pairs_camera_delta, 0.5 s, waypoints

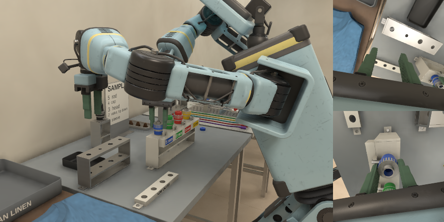R -29 49 1160, -2 97 25, -95 -10 30, 37. L -223 4 959, -2 97 25, 32 -23 92, 44. Base. Camera 501, 2 -97 -26

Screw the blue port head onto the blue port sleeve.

R: position x=-1 y=+2 z=+0 rotation rx=-0.1 ry=-0.1 rz=-0.2 grip=+15 | L: position x=-1 y=+1 z=+0 | base forward=+0 left=+0 turn_left=+0.0
